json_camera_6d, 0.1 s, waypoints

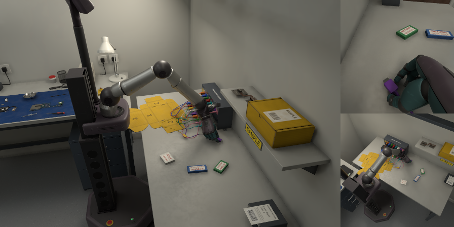R 289 153 1540, 53 76 39, -19 55 -82, 16, tips 15 25 125, 15 68 125, 6 44 73, -10 41 63, -21 39 59. Base. Camera 1819, -4 -85 -53
{"arm": {"position": [0.289, 0.153, 1.540], "rotation": [0.828, -0.359, -0.430, -0.187, 0.546, -0.817], "gripper": 0.016, "thumb": [0.015, 0.025, 0.125], "index": [0.015, 0.068, 0.125], "middle": [0.006, 0.044, 0.073], "ring": [-0.010, 0.041, 0.063], "little": [-0.021, 0.039, 0.059]}, "base": [0.000, 0.000, 0.000]}

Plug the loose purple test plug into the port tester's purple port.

{"arm": {"position": [0.284, 0.156, 1.542], "rotation": [0.827, -0.358, -0.433, -0.187, 0.552, -0.813], "gripper": 0.016, "thumb": [0.015, 0.025, 0.125], "index": [0.015, 0.068, 0.125], "middle": [0.006, 0.044, 0.073], "ring": [-0.010, 0.042, 0.064], "little": [-0.021, 0.039, 0.059]}, "base": [0.000, 0.000, 0.000]}
